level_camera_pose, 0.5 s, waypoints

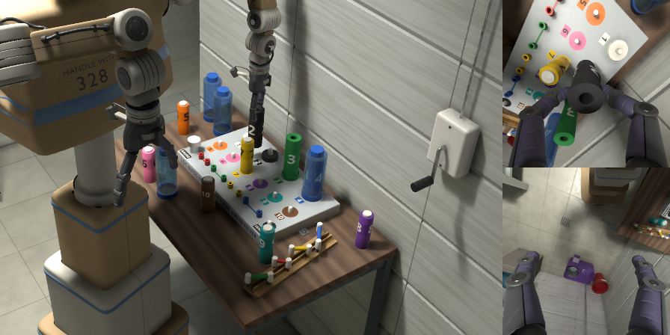R -164 864 1069, 0 100 0, 61 0 80, 126, tips 0 -74 146, 0 74 147. L 63 1202 1828, 0 100 0, 27 0 96, 38, tips 0 27 146, 0 -27 146. Base. Camera 1410, 2 61 79, 100 -4 0
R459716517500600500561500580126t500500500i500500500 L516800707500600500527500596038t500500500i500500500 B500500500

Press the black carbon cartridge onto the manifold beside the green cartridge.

L528802708500600500524500597023t500483495i500525491
